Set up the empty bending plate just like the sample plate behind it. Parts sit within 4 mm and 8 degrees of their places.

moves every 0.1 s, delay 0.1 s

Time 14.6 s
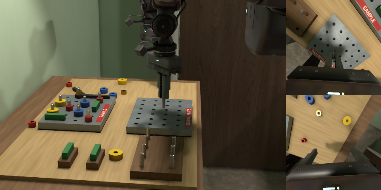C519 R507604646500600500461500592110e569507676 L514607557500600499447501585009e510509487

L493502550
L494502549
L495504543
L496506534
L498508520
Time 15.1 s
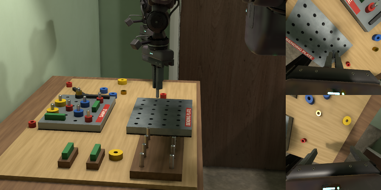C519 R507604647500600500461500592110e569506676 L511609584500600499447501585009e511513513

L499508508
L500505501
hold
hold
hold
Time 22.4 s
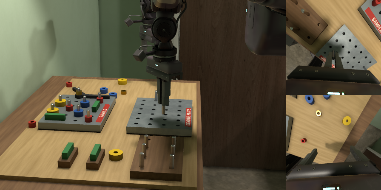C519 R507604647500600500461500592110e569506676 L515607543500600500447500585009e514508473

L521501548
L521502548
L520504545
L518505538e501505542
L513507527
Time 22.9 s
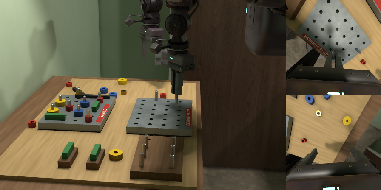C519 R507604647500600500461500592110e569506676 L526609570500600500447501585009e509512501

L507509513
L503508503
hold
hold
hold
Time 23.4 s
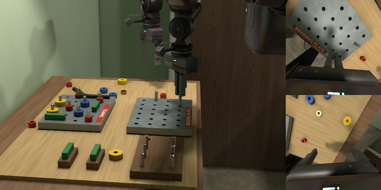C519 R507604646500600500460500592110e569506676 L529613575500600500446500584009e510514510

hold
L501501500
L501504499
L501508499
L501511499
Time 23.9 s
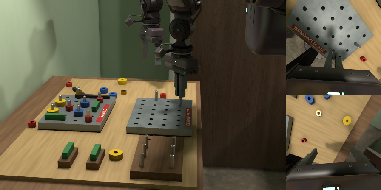C519 R507604647500600500461500592110e569506676 L529614575500600500447500585009e510515510

L501512499
L501511499
L501506499
L501502499
hold
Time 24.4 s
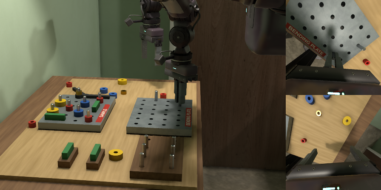C519 R507604646500600500461500592110e569506676 L529619575500600500447500585009e510518511

hold
L501500499500500501511
hold
hold
hold
hold
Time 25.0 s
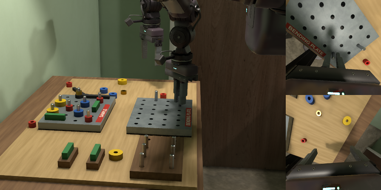C519 R507604646500600500461500592110e569506676 L529619575499600500447500585020e510518512

hold
L501495499
L501488499
L501480497
L500472494e501479491
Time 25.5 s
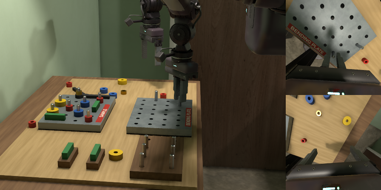C519 R507604646500600500461500592110e569506676 L529616575500600500447500585020e510517511

L498472483e503469485
L497478468e502472470
L496486455500500499504
L495493449
L494498448500500500500
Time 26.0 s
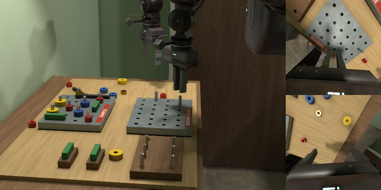C519 R507604647500600500461500592110e569506676 L527605560500600500447500585020e511505497

L494500448
L495500449e514497449
L495500448e519497449
L495500448e523500449
L494500448e528503449
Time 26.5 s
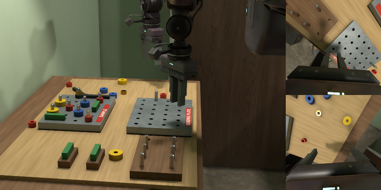C519 R507604647500600500461500592110e569506676 L523605532500600501447499585024e517503468

L494501448e532505452
L494502448
L495503453
L497506459
L497508471
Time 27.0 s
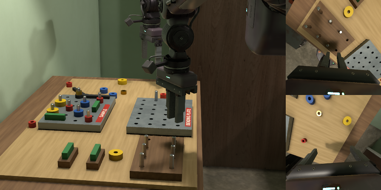C519 R507604646500600500461500592110e569506676 L519606505500600501447499585024e535507441

L499509486
L500507496
hold
L501500500
hold
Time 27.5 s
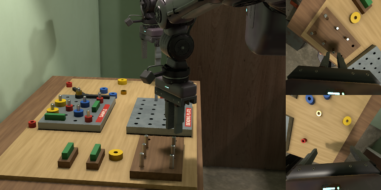C519 R507604646500600500461500592110e569506676 L518609499500600500447500585024e541511436

hold
L501506500
L501513501e495509501
L501518501e493513503
L501519500e494512502
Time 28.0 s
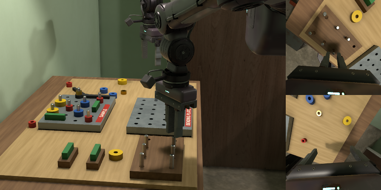C519 R507604646500600500461500592110e569506676 L518613500500600500447500585024e541513436

L501516499e495512503
L501512499e497509501
L501506500e497505502
Le499502500
hold
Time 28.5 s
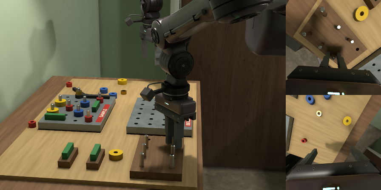C519 R507604646500600500461500592110e569506676 L518620500500600500447500585024e539518437

L501499499500500500476
hold
hold
hold
hold
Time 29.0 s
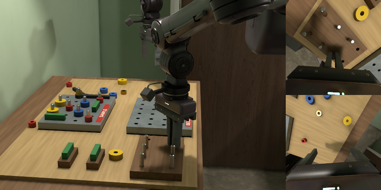C519 R507604646500600500461500592110e569506676 L518620499500600500447500585009e539518436

hold
L501498500
L501492500
L501484500
L501475501
L501472505
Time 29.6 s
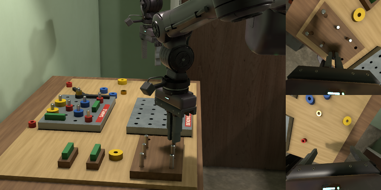C519 R507604646500600500461500592110e569506676 L518615500500600500447500585009e540517436

L500478520
L499487536e466485530
L499494547
L500498552
L501500554
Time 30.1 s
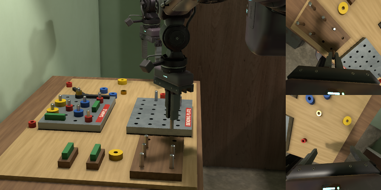C519 R507604646500600500461500592110e569507676 L518607516500600500447500585009e529511446

L501501554
L500501553e473499554
L500501553
L500501553e484497555
L500502552e490492556
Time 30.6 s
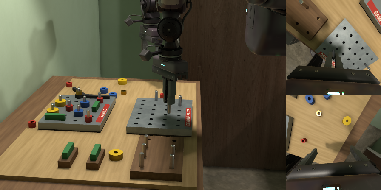C519 R507604646500600500461500592110e569506676 L518608546500600500446500584009e512511476

L499504546e494497548
L500507537e497505539
L501509521
L501509508
L500505501
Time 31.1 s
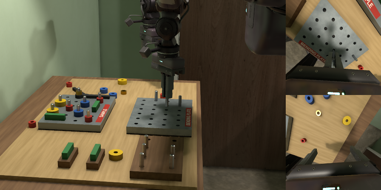C519 R507604647500600500461500592110e569506676 L518612567500600500447500585009e510510500

hold
hold
hold
L501501499
L501504499
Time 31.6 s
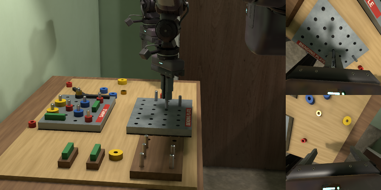C519 R507604646500600500461500592110e569506676 L518613567500600500447500585009e509511500

L501508498
L501510498
L502511499
L502511500
L501507499
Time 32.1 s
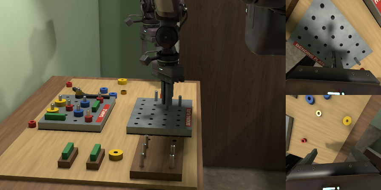C519 R507604646500600500461500592110e569506676 L518618567500600500447500585009e509514501

hold
hold
hold
hold
L501500499500500500511
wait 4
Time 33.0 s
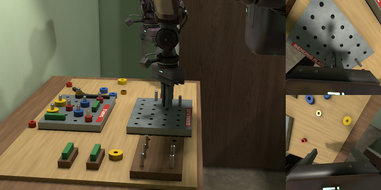C519 R507604646500600500461500592110e569506676 L518619567500600500447500585017e509515502

hold
L501495499
L501488499
L500479497
L499471493
